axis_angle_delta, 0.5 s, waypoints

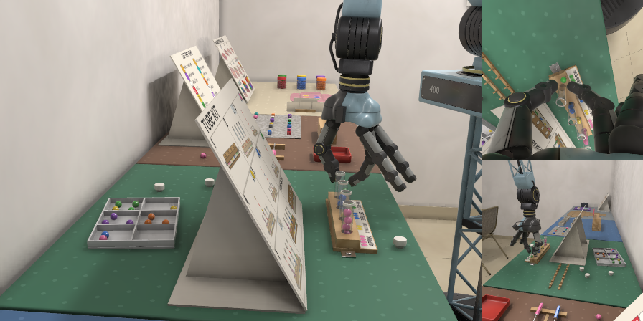R 490 88 69, 2 -3 -100, -63 77 -3, 16, tips 0 -21 176, 30 125 157, 0 19 178, -30 122 159. Base. Camera 1054 1055 402, -31 -91 -27, -95 32 1

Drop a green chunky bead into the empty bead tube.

position: 0.0 0.2 -2.5; gripper: 1.6; thumb: 0.0 0.0 0.0; index: 0.0 -0.1 0.0; middle: 0.0 0.0 0.0; ring: 0.0 0.3 -0.3
base: 0.0 0.0 0.0
